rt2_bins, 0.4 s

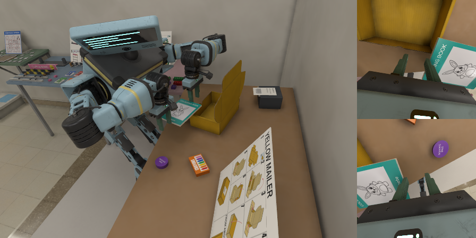R 404 -118 136, 0 -1 -100, 1 -100 1, 43. L 401 120 136, -1 1 -100, -1 -100 -1, 43. Base. Camera 932 -615 720, -53 59 -62, 80 59 -12

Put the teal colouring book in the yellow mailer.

0 128 128 128 128 128 128 151 128 128 128 128 128 128 151 128 129 130
